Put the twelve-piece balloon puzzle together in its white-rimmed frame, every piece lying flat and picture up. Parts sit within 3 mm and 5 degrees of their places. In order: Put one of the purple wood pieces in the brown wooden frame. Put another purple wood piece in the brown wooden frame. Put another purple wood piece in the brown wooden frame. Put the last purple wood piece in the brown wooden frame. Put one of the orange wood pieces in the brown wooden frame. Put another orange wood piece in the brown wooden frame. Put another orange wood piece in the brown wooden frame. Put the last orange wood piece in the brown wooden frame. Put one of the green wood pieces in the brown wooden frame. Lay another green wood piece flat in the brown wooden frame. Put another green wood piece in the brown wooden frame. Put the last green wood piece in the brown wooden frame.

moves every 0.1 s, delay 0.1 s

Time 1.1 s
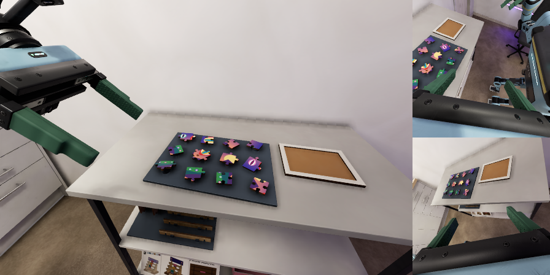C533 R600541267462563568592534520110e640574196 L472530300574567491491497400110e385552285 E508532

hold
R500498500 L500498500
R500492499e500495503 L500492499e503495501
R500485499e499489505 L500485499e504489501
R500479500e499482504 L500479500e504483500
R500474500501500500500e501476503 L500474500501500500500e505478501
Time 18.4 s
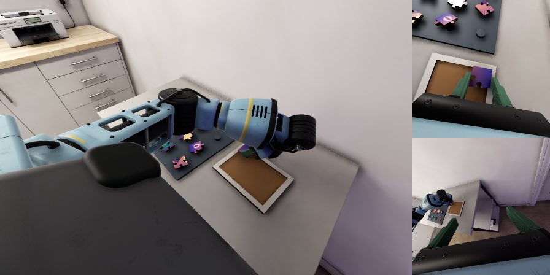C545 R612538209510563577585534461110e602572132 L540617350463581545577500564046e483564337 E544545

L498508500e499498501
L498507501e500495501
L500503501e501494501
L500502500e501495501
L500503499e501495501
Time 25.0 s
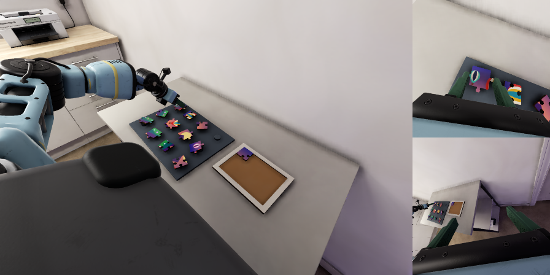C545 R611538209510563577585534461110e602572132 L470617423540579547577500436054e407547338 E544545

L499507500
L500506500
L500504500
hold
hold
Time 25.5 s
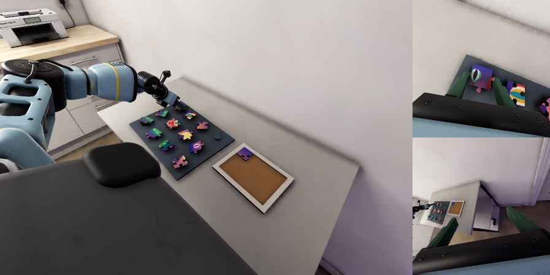C545 R611538209510563577585534461110e602572132 L470619423539579547577500436054e407548338 E544545

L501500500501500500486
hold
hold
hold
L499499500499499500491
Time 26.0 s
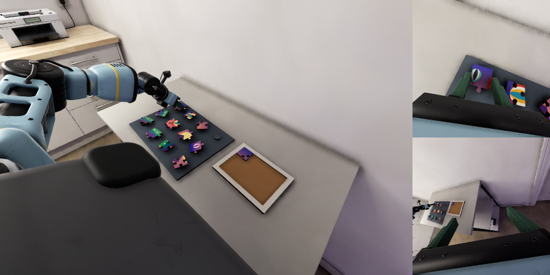C545 R611538209510563577585534461110e602572132 L470619423539578548577500436046e407548338 E544545

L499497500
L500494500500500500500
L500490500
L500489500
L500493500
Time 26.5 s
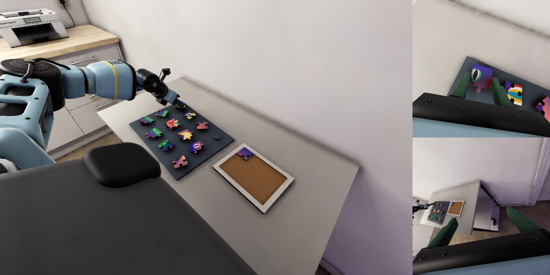C545 R611538209510563577585534461110e602572132 L470615423539579548578500437046e406547337 E544545

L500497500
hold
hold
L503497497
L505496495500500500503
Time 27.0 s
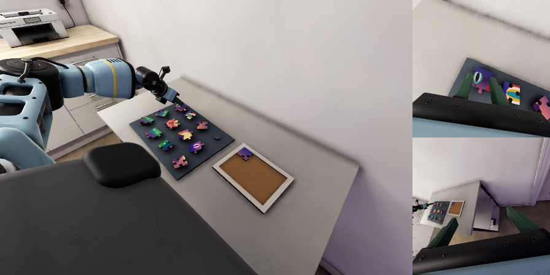C545 R611538209510563577585534461110e602572131 L471614422539579548577500437037e405546337 E544545

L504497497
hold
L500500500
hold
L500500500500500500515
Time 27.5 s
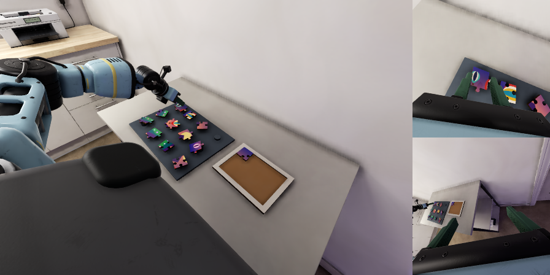C545 R611538209510563577585534461110e602572132 L471613422539579548578500437047e405546337 E544545

L500502500502500504500
L501504500505501509500
L501504499508501512500
L501504499509501513500
L501503500506501510500
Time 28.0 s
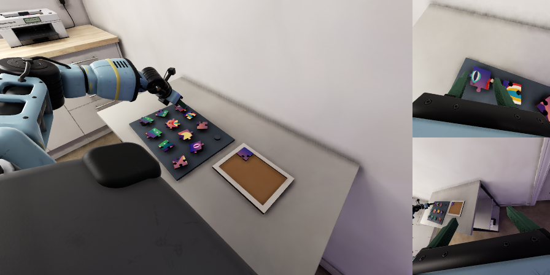C545 R611538209510563577585534461110e602572132 L472615422527579556575519437055e407546338 E544545

L500503500
L500503500501500501500
hold
hold
hold
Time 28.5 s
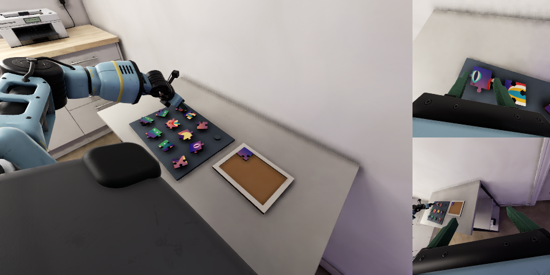C545 R611538209510563577585534461110e602572132 L472616422524578558574524437055e407546338 E544545

hold
L499504500497500500500
L499507501496500501500
L500507501497500501500
L499506500
hold
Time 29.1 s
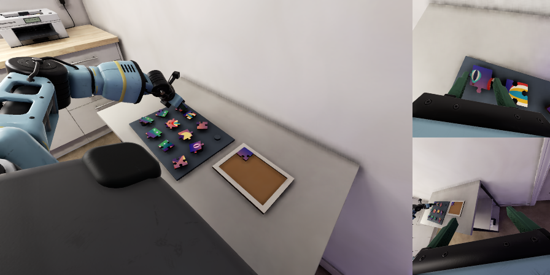C545 R611538209510563577585534461110e602572131 L471619422523581554574521436055e409547339 E544545

L500501500
hold
L500500500500500500485
hold
hold
hold
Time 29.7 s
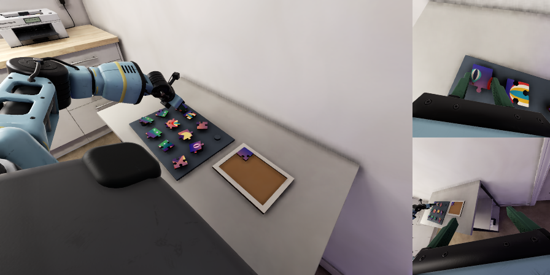C545 R611538209510563577585534461110e602572132 L471619422523581554574521436046e409547339 E544545

L500499500
L500496500500500500491
L500492500
L500488500
L500490500
L500495500
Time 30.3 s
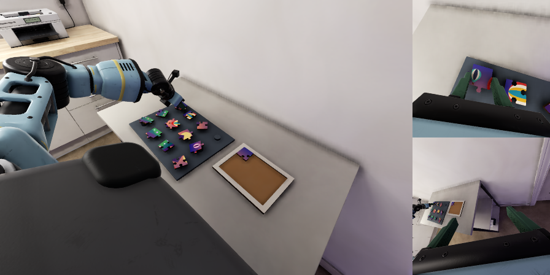C545 R611538209510563577585534461110e602572132 L471615422523581554574521436046e408546338 E544545

hold
hold
hold
L503496497
L507493493
L514491485499501499500
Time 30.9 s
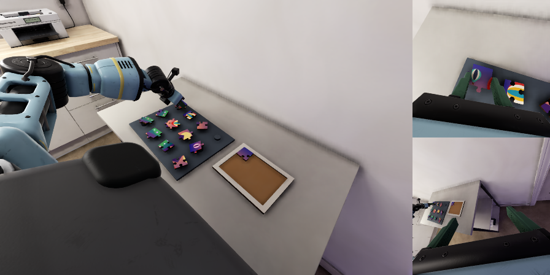C545 R611538209510563577585534461110e602572131 L473613420523581554574521436046e408546338 E544545

L523492476499501498500
L532493467499501498500
L537495460498501497500e503496502
L539497458498502497500e507494504
L540498458498502497500e510498505
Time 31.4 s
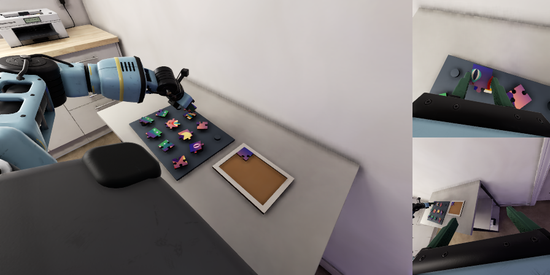C545 R611538209510563577585534461110e602572131 L487610404528581552574517434046e408544338 E544545

L540500458497501497500e514501507
L539501458497501497500e516498508
L540501457498502497500
L540501457498502497500
L540502457498502497500
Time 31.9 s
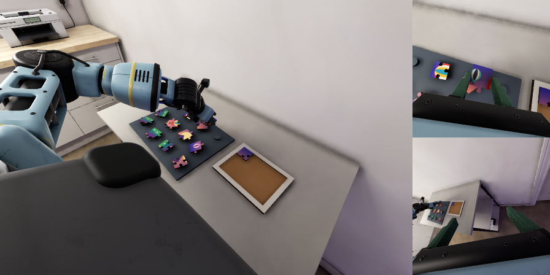C545 R611537209510563577585534461110e602572132 L511610378534581547572510432046e418544343 E544545

L540503458498502497500e532501510
L539503458498502498500e536499510
L539504458498502498500
L539506458497501497500
L538507459497501497500
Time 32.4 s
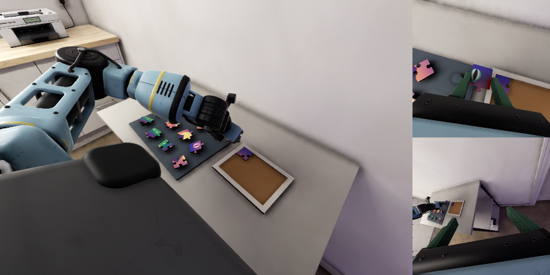C545 R611537209510563577585534461110e602571131 L530611357539581544570504429046e438545347 E544545

L533509465498502498500e538505502
L527509471499501498500
L517509481
L508510490499501499500
L503506497
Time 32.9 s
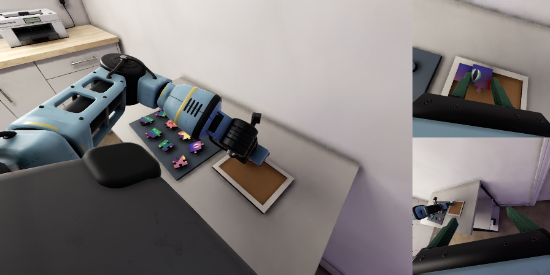C545 R611537209510563577585534461110e602571131 L544617341542581541569500428046e453550348 E544545

L501503499
L500501500
L500501500
hold
hold
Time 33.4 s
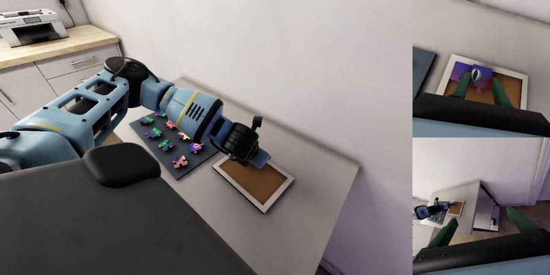C545 R611537209510563577585534461110e602571131 L545618341543581540569499428046e453550348 E544545

hold
L500503500
L500506500
L499506500
L500504500
L500503500
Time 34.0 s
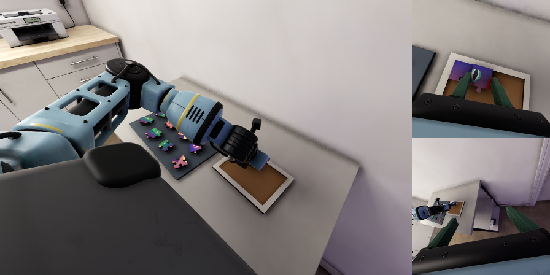C545 R611537209510563577585534461110e602571131 L545620341543581540569499428046e453552347 E544545

L500503500
hold
L500501500
hold
hold
L500500500501499500510
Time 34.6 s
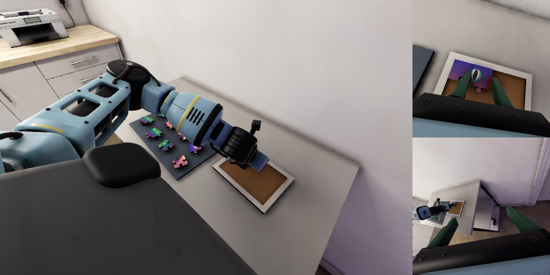C545 R611537209510563577585534461110e602571131 L545621341543581540569499428046e453552347 E544545

L500500500501499500505
L500500500500500500500
hold
hold
L500496500
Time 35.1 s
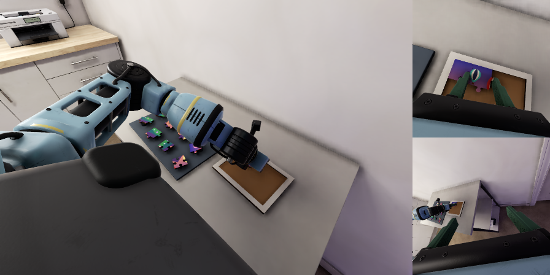C545 R611537209510563577585534461110e602571131 L545621341543581541569500428051e453552347 E544545

L501493501500500500467
L505494506
L509498510
L507502507e505496500
L502505502e502499500
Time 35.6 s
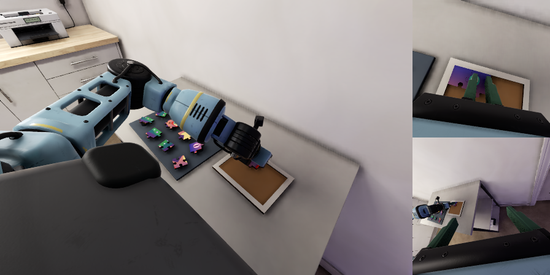C545 R611537209510563577585534461110e602571131 L547619344543581541569500428018e455551347 E544545

L500506500e501502500
L500506499
L500503500
hold
hold
L498494498500500500536
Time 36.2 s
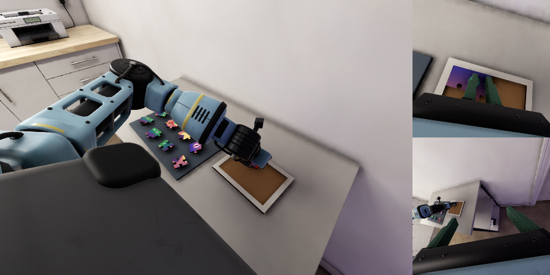C545 R611537209510563577585534461110e602571131 L547621344543581541569500428018e455551347 E544545

L496487496
L497488497
hold
hold
hold
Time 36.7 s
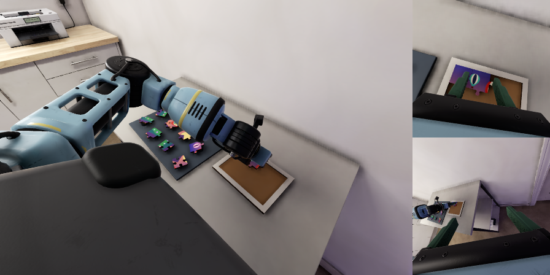C545 R611537209510563577585534461110e602571131 L546617343543581541569500428054e454550347 E544545

hold
hold
L498495503
L494491507
L485489515
L475489525500499500500e469491500
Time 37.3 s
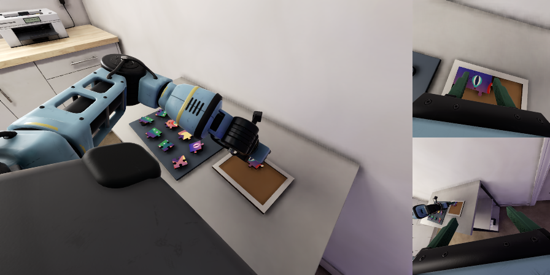C545 R611537209510563577585534461110e602571131 L543614346543581541569500428054e449548348 E544545

L465489535e457490498
L459491541500499500500e451492495
L456495543500499500500e450494492
L456496543
L456497544501499500500
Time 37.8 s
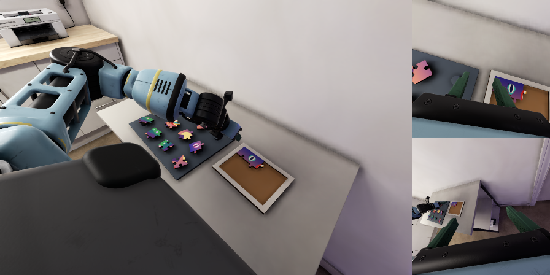C545 R611537209510563577585534461110e602571131 L519609370542581542571500429054e424544345 E544545

L456497545501498500500
L456500544500498500500e467499486
L456501544e473498487
L457502544501499500500e477500488
L457505542501498500500e483501491
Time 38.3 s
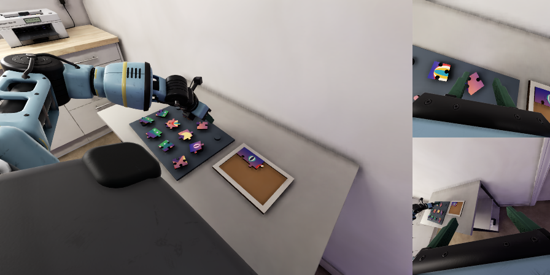C545 R612538209510563577585534461110e602572132 L498610393541580543572500431054e407545338 E544545

L463507537
L470509530
L481510519500499500500
L490509510
L497507503
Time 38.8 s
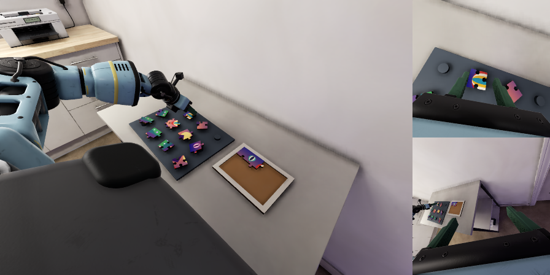C545 R611537209510563577585534461110e602571131 L484615406541580544574500432054e404546336 E544545

L499504501
L500502500
hold
hold
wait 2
L500504500
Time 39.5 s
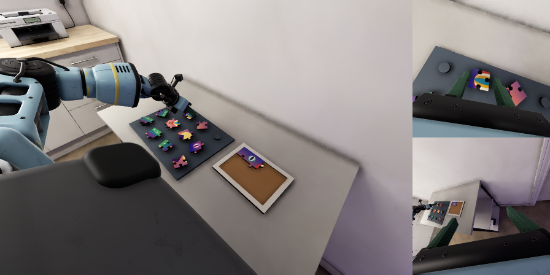C545 R611537209510563577585534461110e602571131 L484616407541580544574500433054e404546336 E544545

L500507501
L500508501
L500506500
hold
hold
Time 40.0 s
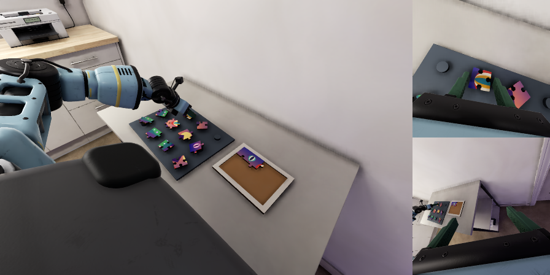C545 R611537209510563577585534461110e602571131 L484619407541580544574500433054e405547337 E544545

L500500500500500500486
hold
hold
hold
hold
L500497500500500500491
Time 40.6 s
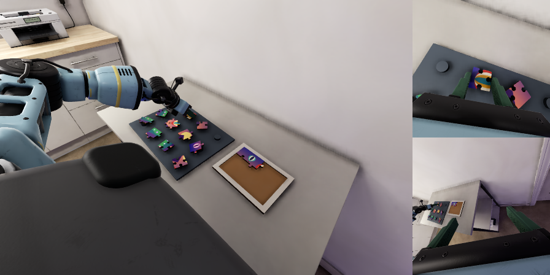C545 R611537209510563577585534461110e602571131 L484619407541580544574500433045e405547337 E544545

L500494500
L500490500
L500488500
L500492500
hold
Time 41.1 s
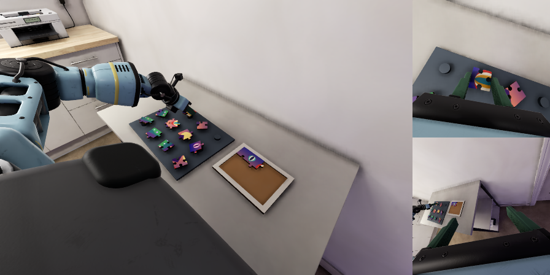C545 R611537209510563577585534461110e602571131 L484614407541580544574500433045e404546336 E544545

hold
L502496498500502500500
L507492493500505500500
L516491484500510500500
L525491475500516500500
L535492466500523500500
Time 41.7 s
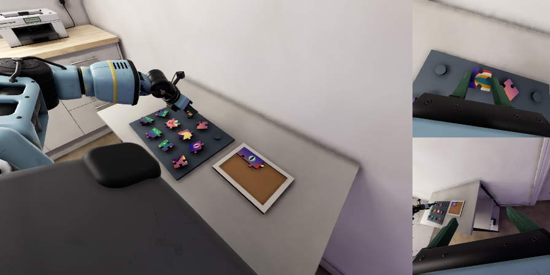C545 R611537209510563577585534461110e602571131 L489611402545580540566500425045e404545336 E544545

L541495460500527500500
L543498457499528500500e514498508
L544499455499529500500e519497510
L544500456500529499500e522498511
L543502456500529500500e526500512
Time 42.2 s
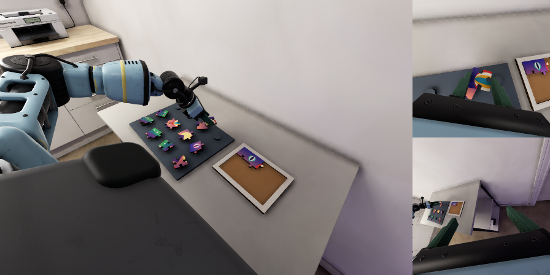C545 R612538209510563577585534461110e602572132 L511610379559580512520500402045e413545341 E544545

L542502456500528500500e532502513
L543501456500528500500e535503512
L542503456499529500500e539505511
L542504457499529500500e544507510
L542506457500528500500e549508508
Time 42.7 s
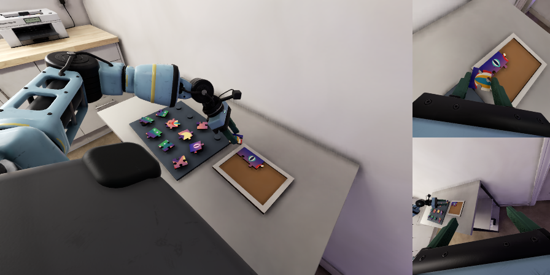C545 R612538209510563577585534461110e602572132 L534611354556580479466499406045e433547347 E544545

L540508458500527500500e549509504
L534508464500524499500
L527511471500519499500
L517511481500512500500
L509509490500506500500
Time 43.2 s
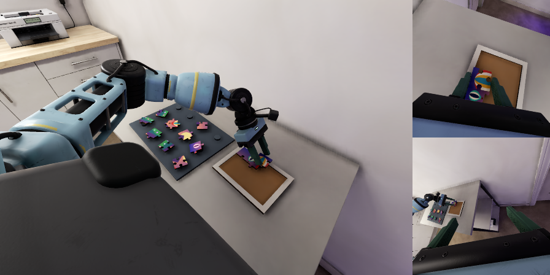C545 R612538209510563577585534461110e602572132 L552616335542580457429500429045e455553347 E544545

L503506497
L501504500
L500502501501500500500
hold
hold
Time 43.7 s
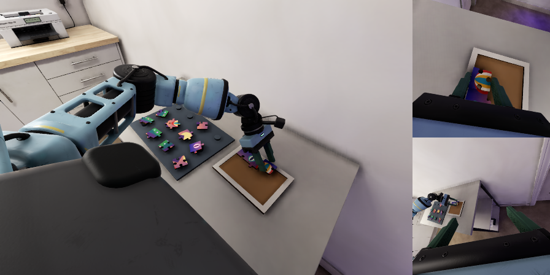C545 R612538209510563577585534461110e602572132 L554618333541580456427500432045e457554347 E544545

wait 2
L500503500
L500506500500501500500
L500505500
L500503500
L500504499
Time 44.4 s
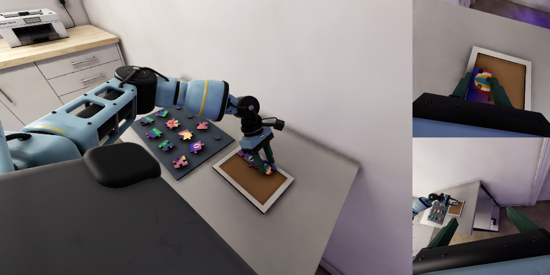C545 R612538209510563577585534461110e602572132 L554620333540580456426500432045e458555347 E544545

L500505499
L500504500
hold
hold
L500500500500500500510
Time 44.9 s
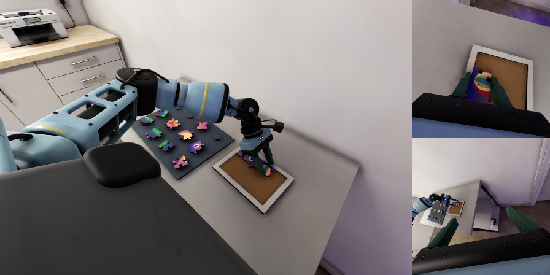C545 R612538209510563577585534461110e602572132 L554622333540580456426500432045e458556347 E544545

L500500500500500500505
hold
hold
L500499500
L500495500
L500492500500500500468
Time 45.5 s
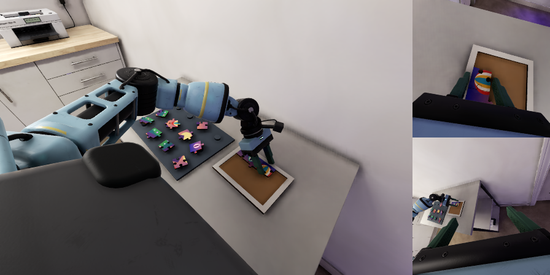C545 R612538209510563577585534461110e602572132 L554621333540580456426500432050e458555347 E544545

L502493498
L504497497
L504502498
L502505500
L500506500
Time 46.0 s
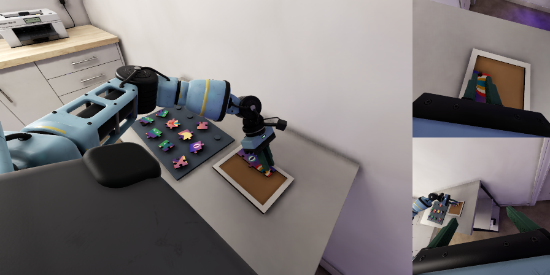C545 R612538209510563577585534461110e602572132 L555620332540580456426500432018e459555347 E544545

L499506500
hold
L500502500
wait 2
L498494502500500500536
L496487504
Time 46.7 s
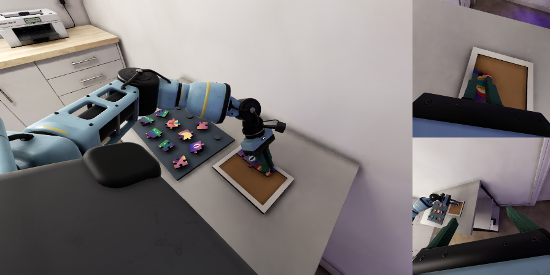C545 R612538209510563577585534461110e602572132 L554621333540580456426500432022e458556347 E544545

L497488503
hold
hold
hold
hold
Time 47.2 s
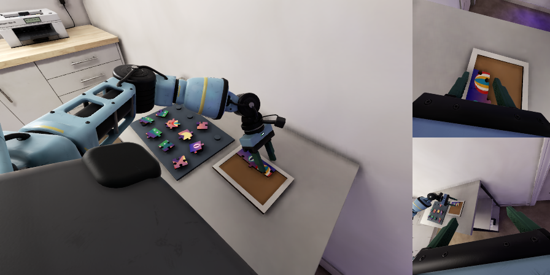C545 R612538209510563577585534461110e602572132 L554618333541580456426500432054e457554347 E544545

hold
L498496501500497500500
L496492502500493500497
L490490504500486500500e480486503
L484490506500479501500
L480491509500474501500
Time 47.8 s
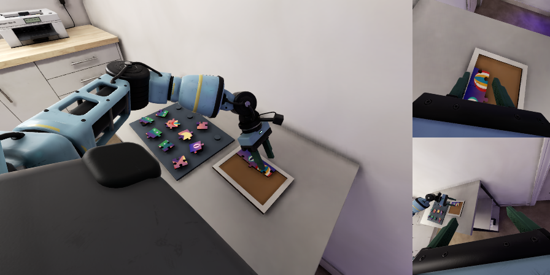C545 R611538209510563577585534461110e602572132 L550614335547580463438500422051e448549348 E544545

L478492509500471500500e467477499
L478494509500471500500
L479496508499472500500
L479498507499472501500e474500496
L479498508500472501500e474513495
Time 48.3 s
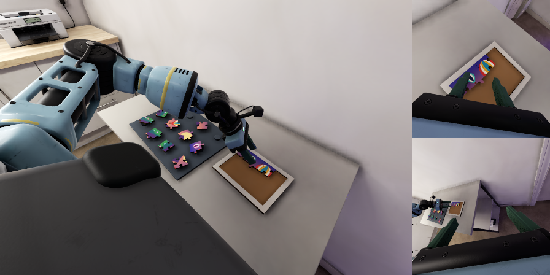C545 R612538209510563577585534461110e602572132 L538611340559581495491500400051e432541347 E544545

L477498510500470501500e475515495
L475498512500468500500e478510495
L473498512500465500500
L472497512500464500500
L471500512500463501500
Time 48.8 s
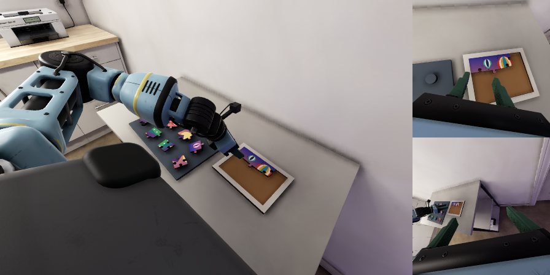C545 R611537209510563577585534461110e602571131 L523609346551581529550500414051e421547344 E544545

L471500512500463501500
L470500511500464500500e504501501
L470502510499464500500
L470503510499463501500
L469505510499463501500
